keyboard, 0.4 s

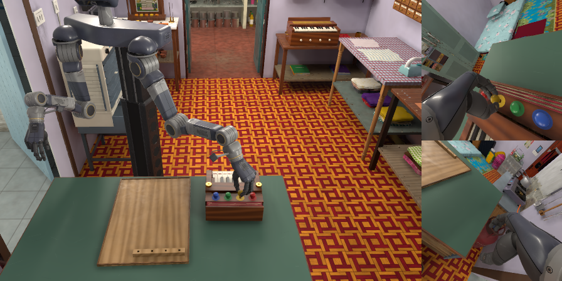R -737 892 1211, 0 100 0, 11 0 -99, 64, tips 15 7 125, 24 86 125, 6 86 125, -10 40 66, -22 39 59. L 121 943 1017, -5 100 2, -72 -5 69, 13, tips 15 -31 124, 25 -59 126, 7 -58 125, -10 -43 55, -22 -42 51. Base. Camera 1890, 0 56 83, 100 0 0

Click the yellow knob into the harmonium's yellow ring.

L> d1 f5 x12
